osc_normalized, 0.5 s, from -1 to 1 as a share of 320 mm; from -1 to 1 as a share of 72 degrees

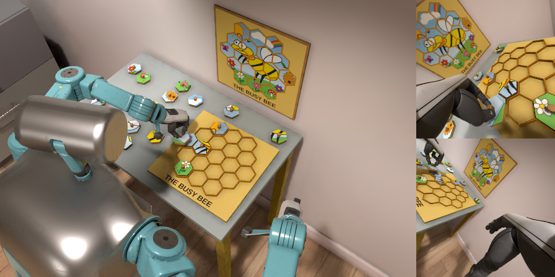R 379 -404 192, 0 0 -100, 97 26 0, 96, tips 15 -12 123, 21 106 124, 4 106 125. L 510 82 81, 0 0 -100, -96 27 0, 1, tips 16 -34 124, 16 -56 125, 7 -45 63. Base. Camera -13 -525 1104, 44 40 -80, 62 -78 -5

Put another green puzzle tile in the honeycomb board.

[0.000, 0.000, 0.000, 0.000, 0.000, 0.000, -1.00, 0.000, 0.000, 0.000, 0.000, 0.000, 0.000, 0.000, 0.000, 0.000, -0.061, -0.283, -0.029, 0.004, 0.000, 0.070, 0.99, 0.000, 0.000, 0.000, 0.000, 0.000, 0.000, 0.000, 0.000, 0.000, 0.000, 0.000, 0.000]
